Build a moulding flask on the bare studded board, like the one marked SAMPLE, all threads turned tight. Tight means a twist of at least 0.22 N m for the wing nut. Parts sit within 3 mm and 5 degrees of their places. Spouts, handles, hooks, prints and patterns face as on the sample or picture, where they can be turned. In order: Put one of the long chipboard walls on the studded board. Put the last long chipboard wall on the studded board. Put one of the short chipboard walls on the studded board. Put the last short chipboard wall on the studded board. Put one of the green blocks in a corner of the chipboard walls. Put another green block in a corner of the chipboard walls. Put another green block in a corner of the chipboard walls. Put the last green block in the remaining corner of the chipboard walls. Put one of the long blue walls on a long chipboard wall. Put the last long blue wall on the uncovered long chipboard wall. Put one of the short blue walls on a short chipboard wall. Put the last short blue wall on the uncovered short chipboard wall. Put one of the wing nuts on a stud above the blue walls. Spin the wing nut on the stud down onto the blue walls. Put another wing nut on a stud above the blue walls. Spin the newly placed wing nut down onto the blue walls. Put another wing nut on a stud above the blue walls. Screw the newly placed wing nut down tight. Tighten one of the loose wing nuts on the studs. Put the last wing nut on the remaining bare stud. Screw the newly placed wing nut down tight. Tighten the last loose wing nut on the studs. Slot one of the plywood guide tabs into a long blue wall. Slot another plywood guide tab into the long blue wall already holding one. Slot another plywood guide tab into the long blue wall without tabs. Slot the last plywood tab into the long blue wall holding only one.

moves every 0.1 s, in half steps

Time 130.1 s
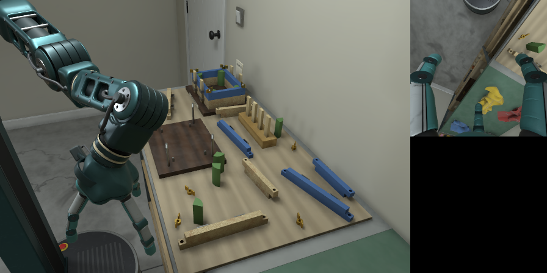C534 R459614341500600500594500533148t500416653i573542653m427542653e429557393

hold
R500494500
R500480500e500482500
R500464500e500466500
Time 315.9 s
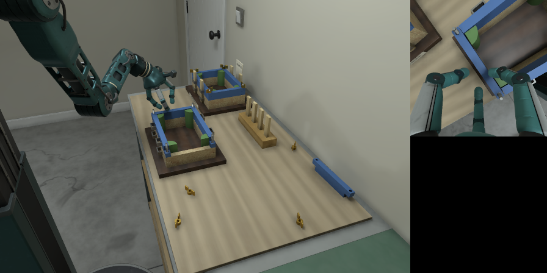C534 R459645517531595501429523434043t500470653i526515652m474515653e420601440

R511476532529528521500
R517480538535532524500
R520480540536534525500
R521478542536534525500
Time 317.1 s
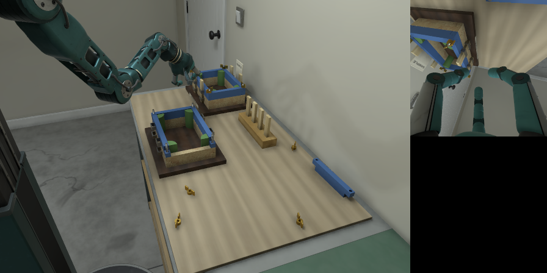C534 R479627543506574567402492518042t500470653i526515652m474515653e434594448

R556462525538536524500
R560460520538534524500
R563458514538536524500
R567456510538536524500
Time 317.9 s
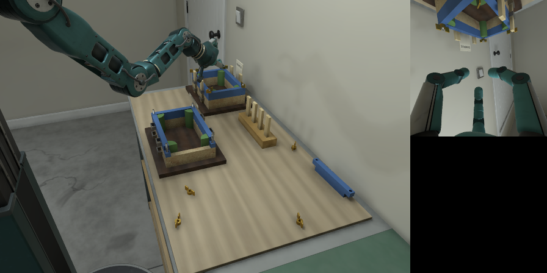C534 R510607548531532589433441545042t500470653i526515652m474515653e445589449

R577458484539536522500
R577458478538536521500
R578460474538536521500
R579462467538536521500
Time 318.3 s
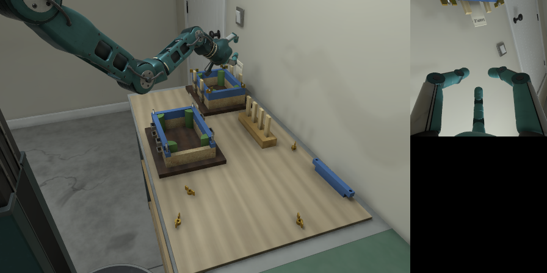C534 R528597542552513585457419539042t500470653i526515652m474515653e450587449

R579464461538536521500
R578468457539536522500
R577470454539536522500
R576472450539536520500
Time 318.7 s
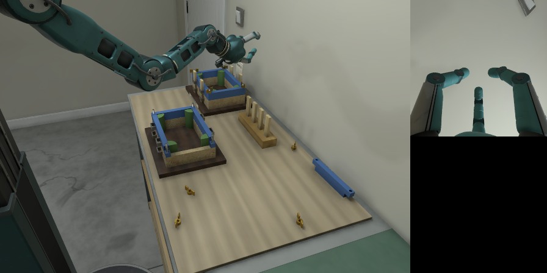C534 R546590532572500569480404521042t500470653i526515652m474515653e456584448

R573474445539536520500
R571476441539536520500
R570482436539536520500
R567484434540536521500
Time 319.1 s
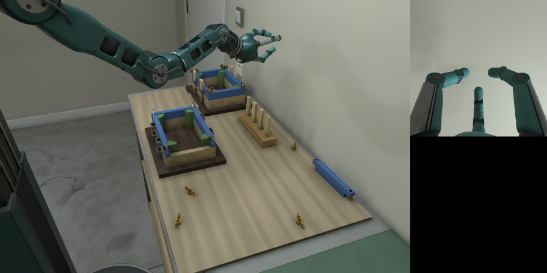C534 R562585518589494546497400494042t500470653i526515652m474515653e462581446

R562488432540536521500
R559492430540536518500
R555494428540536518500
R552496426540534518500
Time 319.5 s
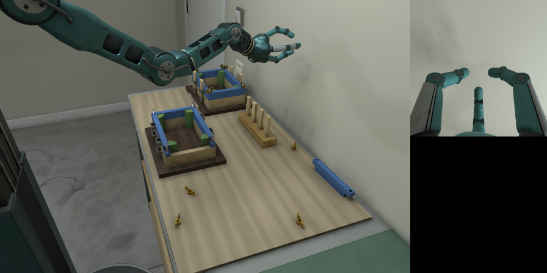C534 R575583501598498519505407463042t500470653i526515652m474515653e467578444

R549500426540534518500
R544502426542534520500
R541504426542534520500
R538508426542534517500
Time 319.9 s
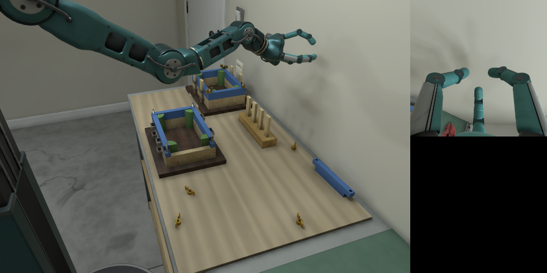C534 R585584484599510494503424435042t500470653i526515652m474515653e473575440

R534510428542534517500
R528514431542534517500
R527512432542534517500
R524514435545534517500
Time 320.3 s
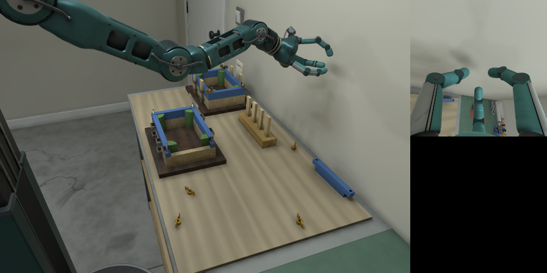C534 R591588468593527475491449414042t500470653i526515652m474515653e478572437

R521514435545534517500
R519514438543534515500
R517516443543532515500
R513516447544532514500
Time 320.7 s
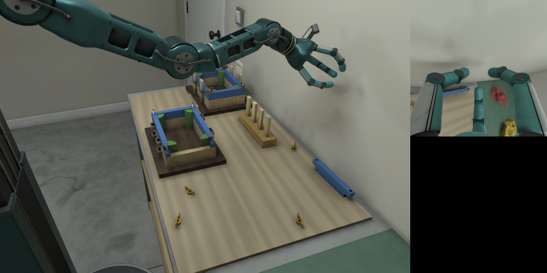C534 R594592454581548465473478406042t500470653i526515652m474515653e482568432

R512514449544532514500
R509516451544532514500
R511514456546532512500
R508512459546532512500
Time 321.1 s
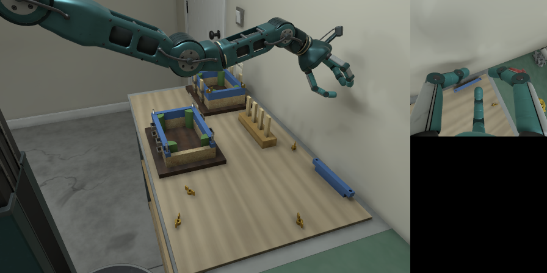C534 R596595445568565466453503412042t500470653i526515652m474515653e487565427

R508510461546530512500
R508508464546530512500
R509506467547530511500
R507502471547530511500
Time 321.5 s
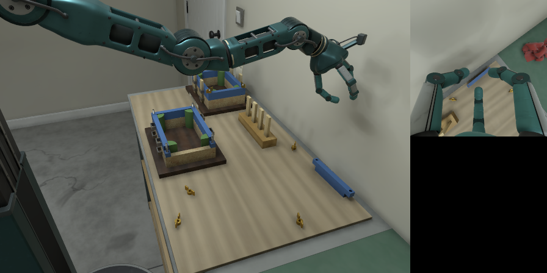C534 R598598437554582480431529434042t500470653i526515652m474515653e490561421

R509500473546530509500
R509498476544526508500
R508496480540524507500
R506498484530518506500
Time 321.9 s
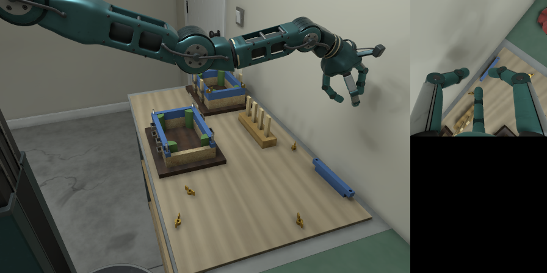C534 R599597432546589498418542460042t500470653i526515652m474515653e493558416

R505500488519512503500
R501500496510506501500
hold
R500500500
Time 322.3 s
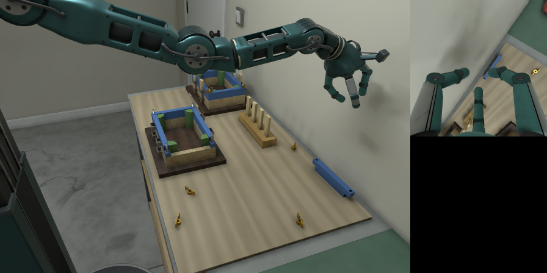C534 R600597432546589502417544466042t500470653i526515652m474515653e493557414

hold
hold
hold
R500504500
R500512500e500512500
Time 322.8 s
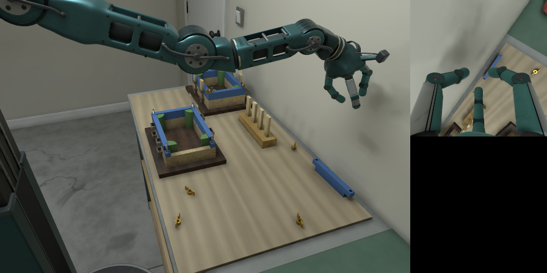C534 R600598431546589502417544466042t500470653i526515652m474515653e493557414

R499522501e500524500
R500532500e500532500
R500538500e501534501
R500546500e500536500
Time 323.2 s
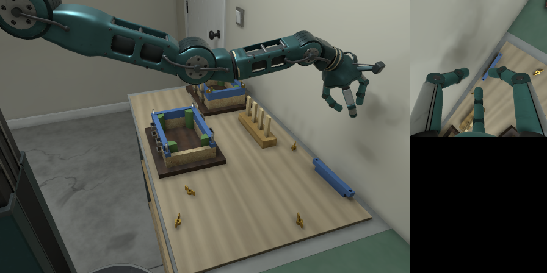C534 R600606431546589502417543466042t500470653i526515652m474515653e493564414

R500542500e500534500
R500534500e501534501
R500532500e501536501
R500536500e500538500
